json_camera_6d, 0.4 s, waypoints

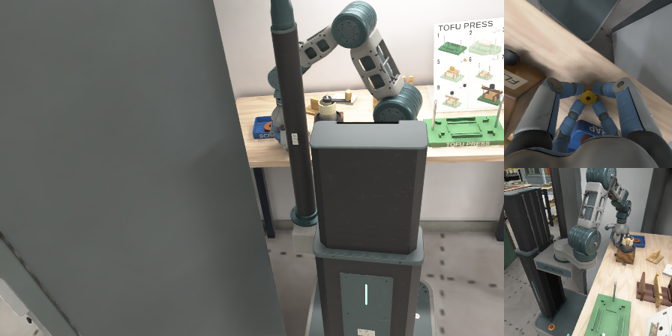R 135 -86 1485, 16 77 62, -92 -11 38, 29, tips 0 -23 157, 24 0 157, 0 25 157, -23 0 158. Base. Camera 891, -17 -77 -62
{"arm": {"position": [0.135, -0.086, 1.485], "rotation": [-0.358, 0.628, -0.691, -0.919, -0.107, 0.379], "gripper": 0.029, "thumb": [0.000, -0.023, 0.157], "index": [0.024, 0.000, 0.157], "middle": [0.000, 0.025, 0.157], "ring": [-0.023, 0.000, 0.158]}, "base": [0.000, 0.000, 0.000]}

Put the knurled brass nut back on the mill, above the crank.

{"arm": {"position": [0.135, -0.086, 1.485], "rotation": [-0.361, 0.628, -0.690, -0.918, -0.108, 0.381], "gripper": 0.011, "thumb": [0.000, -0.014, 0.154], "index": [0.012, 0.000, 0.152], "middle": [0.000, 0.013, 0.152], "ring": [-0.009, 0.000, 0.152]}, "base": [0.000, 0.000, 0.000]}
